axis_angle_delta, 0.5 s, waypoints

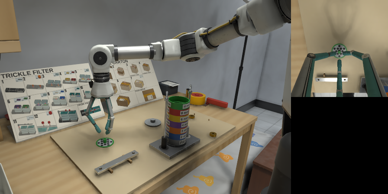R 587 -225 892, -1 0 -100, -87 -50 1, 26, tips 0 -19 200, 16 9 199, -17 10 199. Base. Camera 204 441 1301, 29 -90 -33, -95 -31 2

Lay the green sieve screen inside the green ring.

position: 0.0 0.0 -2.2; rotation: 0.28 -0.95 0.12 0.2; gripper: 2.6; thumb: 0.0 0.0 0.0; index: 0.0 0.0 0.0; middle: 0.0 0.0 0.0
base: 0.0 0.0 0.0
